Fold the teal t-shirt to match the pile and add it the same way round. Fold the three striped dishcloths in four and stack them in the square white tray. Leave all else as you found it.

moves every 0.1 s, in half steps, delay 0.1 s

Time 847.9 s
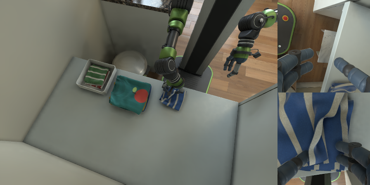C568 R538702332500600500409500541037t500472645i512527647m488526647e548629420 L610675347494596473482472406032t500525646i512476647m488476647e699617402

R475486511t500504499i500497499m500497499
R475486511t500502500i500498500m500498500
R473490510t500505499i500496499m500496499
R473496510t500502500i500498500m500498500
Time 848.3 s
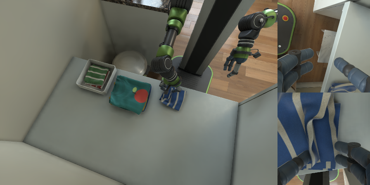C568 R534700334500600500409500541033t500475645i512525646m488524646e547629421 L610675347494596473482472406032t500525646i512476647m488476647e699617402

R475502509t500506499i500496499m500495499
R477508509t500501501i500498501m500498501
R482512509t500503500i500498500m500497500
R486514507t500510497i500492498m500492498
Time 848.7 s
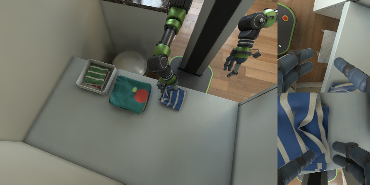C568 R530701335500600500409500541025t500479645i512521646m488521646e546629421 L610675347494596473482472406032t500525646i512476647m488476647e699617402

Rt500499500i500500501m500501500
Ri500502501
R498502502t500494502
hold
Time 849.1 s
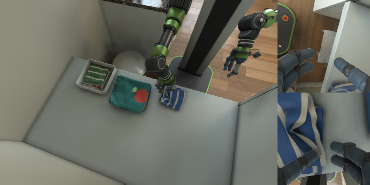C568 R528702335500600500409500541022t500480644i512519646m488519646e546629420 L610675347494596473482472406032t500525646i512476647m488476647e699617402

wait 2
R500500502
R500502502
R502502504
R502502506
